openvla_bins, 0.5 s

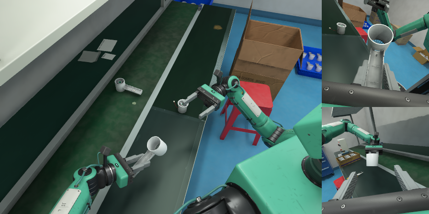R 127 7 850, -78 50 -39, -63 -57 53, 80. L -62 192 781, 80 -18 58, 58 47 -66, 30. Camera 878, 2 -67 -75

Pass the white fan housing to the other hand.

118 129 136 121 127 119 185 166 76 183 147 147 95 0
